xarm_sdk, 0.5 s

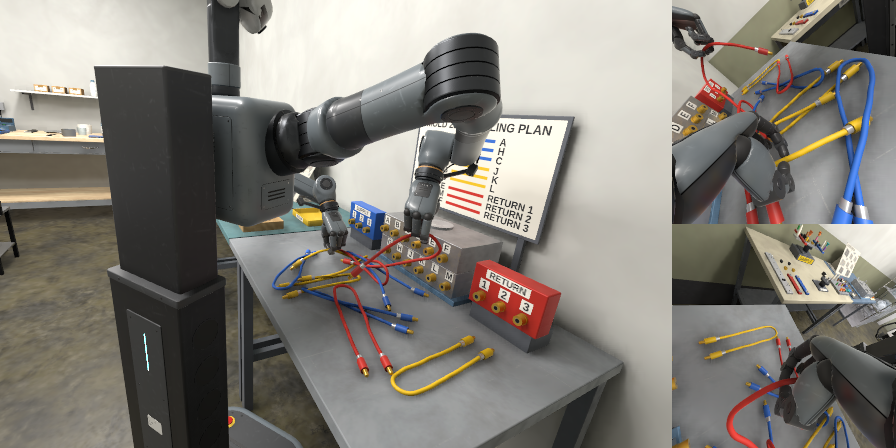R 252 -415 1027, 19 0 -98, -98 0 -19, 0, tips 17 36 106, 24 52 107, 6 45 63, -14 43 57. L 400 -100 863, 1 -1 -100, 55 84 0, 0, tips 18 -34 108, 25 -54 110, 6 -45 63, -14 -43 56. Base. Camera -492 -557 1279, 85 43 -30, 47 -88 8
right.set_servo_cartesian([252.2, -414.9, 1027.1, -168.8, 0.2, -90.0])
right.set_gripper_position(0)
right.move_thumb(17.3, 35.7, 106.1)
right.move_index(24.4, 52.3, 107.3)
right.move_middle(5.6, 45.1, 63.0)
right.move_ring(-13.6, 43.1, 56.6)
left.set_servo_cartesian([399.9, -100.5, 862.8, -180.0, 0.5, 146.8])
left.set_gripper_position(0)
left.move_thumb(18.0, -34.5, 107.7)
left.move_index(24.5, -53.6, 109.6)
left.move_middle(5.6, -44.9, 63.2)
left.move_ring(-13.6, -42.8, 56.1)
base.move(0.0, 0.0, 0.0)

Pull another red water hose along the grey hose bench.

right.set_servo_cartesian([236.1, -431.5, 1039.3, -167.5, 0.2, -94.2])
right.move_thumb(20.4, 55.6, 96.4)
right.move_index(23.4, 35.3, 95.7)
right.move_ring(-13.5, 43.2, 56.6)
left.set_servo_cartesian([415.2, -62.9, 863.7, -179.9, 0.5, 146.8])
left.move_thumb(20.9, -54.9, 95.5)
left.move_index(23.5, -32.6, 93.8)
left.move_middle(5.6, -44.7, 63.8)
left.move_ring(-13.4, -42.2, 56.7)
